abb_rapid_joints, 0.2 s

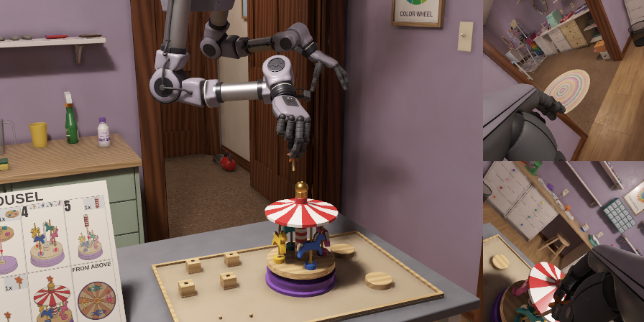R joints -18 0 112 -46 -77 57, 328 -396 269, -6 -27 -96, 55 -81 19, 2, tips 15 39 124, 21 58 125, 5 55 125, -12 43 56, -28 40 50. L joints -29 31 131 12 -59 25, 359 351 311, 7 0 -100, -100 -2 -7, 96, tips 15 12 123, 26 -105 124, 5 -106 125, -16 -106 122, -40 -102 103. Torso joints 736. Base. Camera 483 -1648 612, -21 94 -28, 98 21 -2
T_ROB_R: MoveAbsJ [-17.8,0.2,112.0,-46.2,-76.6,57.2], vmax, fine, tool0;
T_ROB_R: g_MoveTo 2.0;
T_ROB_R: Set_thumb [15.2,39.4,124.1];
T_ROB_R: Set_index [21.4,58.1,125.2];
T_ROB_R: Set_middle [5.0,54.7,125.4];
T_ROB_R: Set_ring [-11.8,42.8,55.8];
T_ROB_R: Set_little [-27.7,40.0,50.4];
T_ROB_L: MoveAbsJ [-28.5,31.3,131.2,11.7,-59.3,24.6], vmax, fine, tool0;
T_ROB_L: g_MoveTo 96.0;
T_ROB_L: Set_thumb [15.0,12.0,123.1];
T_ROB_L: Set_index [25.9,-105.4,124.4];
T_ROB_L: Set_middle [5.0,-106.2,125.3];
T_ROB_L: Set_ring [-16.1,-106.3,121.7];
T_ROB_L: Set_little [-39.7,-102.0,103.2];
Set_torso [736.0];
Set_base [0.0,0.0,0.0];

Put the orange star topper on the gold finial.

T_ROB_R: MoveAbsJ [-16.1,10.2,114.1,-37.2,-82.2,57.3], vmax, fine, tool0;
T_ROB_R: g_MoveTo 0.2;
T_ROB_R: Set_thumb [17.2,56.2,117.7];
T_ROB_R: Set_index [20.5,50.6,122.2];
T_ROB_R: Set_middle [5.0,46.6,121.4];
T_ROB_R: Set_ring [-11.7,42.9,55.8];
T_ROB_R: Set_little [-27.4,39.6,50.8];
T_ROB_L: MoveAbsJ [-28.5,31.2,131.2,11.6,-59.4,24.5], vmax, fine, tool0;
Set_base [0.0,-0.2,0.0];
